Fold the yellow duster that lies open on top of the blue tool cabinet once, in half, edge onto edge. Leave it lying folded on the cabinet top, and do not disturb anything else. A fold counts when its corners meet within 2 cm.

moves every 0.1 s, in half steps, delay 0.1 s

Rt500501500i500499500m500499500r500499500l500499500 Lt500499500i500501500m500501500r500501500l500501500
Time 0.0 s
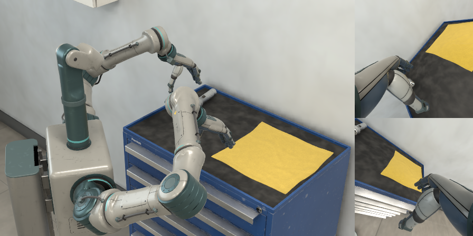C532 R522751617501600500585499552093t515490622i521603619m504605623r487605619l472601598e501715516 L504745704501600501415501448093t515510622i521397619m504395623r487394619l472398598e413743718

R513504500t500512500i500489503m500488500r500488500l500492504 L505506491500498500500t500488500i500511503m500512500r500512500l500508504
R533510502500498500500i500490503 L513514479500494500500r500512500
R556520503t500511500m500489500r500490499 L523524464500490500500t500489500m500511500r500511500
R574526503501498498500t500511500i500492502m500489500r500490499l501495502 L530532452500488500500t500488500i500509502m500512500r500510500l500505502
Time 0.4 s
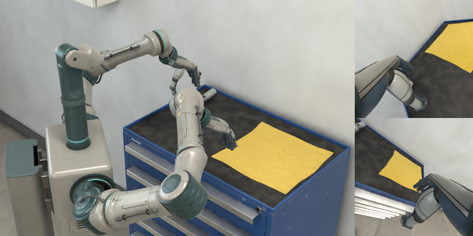C532 R526752617501600500585499553079t515501622i521594622m504594623r488594620l472594602e502716516 L506747701501600501416501445079t515499622i521406622m504406623r487406620l472405602e414742718

R585530502501496498500t500511500i500489501m500488500r500488500l501494502 L534538445500486500500t500489500i500511501m500512500r500511500l500506502
R587528503501496498500t500509500i500488501m500490500r500494500l500494502 L534538445501486498500t500491500m500510500r500510500
R585528505501496498500t500506500i500495500m500495500r500494500l500495502 L531538445501486498500t500494500i500504500r500503500l500504502
R585528505501496498500t500504500i500497500m500497500l500496502 L533538446500486500500t500498500i500499500m500501500r500503500l501504502
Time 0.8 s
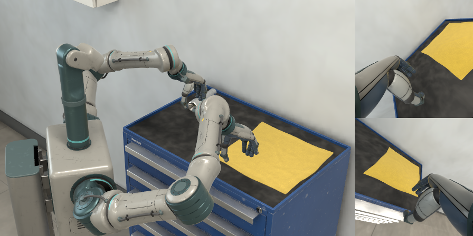C532 R544758618501600501584499555055t515512622i521582623m504582623r488584619l472588604e505721518 L513755689501600501422502437055t515488622i521417623m504419623r488418620l472411604e420735717

R585530505501496498500t500499500i500498500m500497500l500495502 L534538445500486500500t500496499i500506500m500504499l501506502
R585530505501496498500t501513498i499489500m500494499 L534538445501486498500t500501500i500503500m500501500l500502501
R587530503501496498500t500501500i500499500m500499500e522532527 L534538445501486498500t500498500m500502500l500503501e560460475
R584528503t501515497i500492499m500497499 L533538446498486499500t501483496i500508499m500504499e562464471
